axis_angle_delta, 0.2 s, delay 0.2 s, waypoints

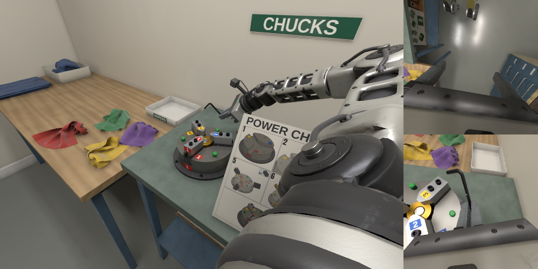R 421 -639 988, 76 -5 -65, 19 -94 29, 5. L 357 188 1307, 0 0 -100, 0 100 0, 110. Base. Head -53 36. Camera 93 -70 1358, 49 -65 -58, -79 -61 0

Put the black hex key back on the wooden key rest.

right position: -2.2 -1.1 -2.2; rotation: 0.72 0.09 -0.68 35.7; gripper: 0.0
left position: 0.0 0.0 0.0
base: -0.1 0.0 0.0
head: 0.1 0.0
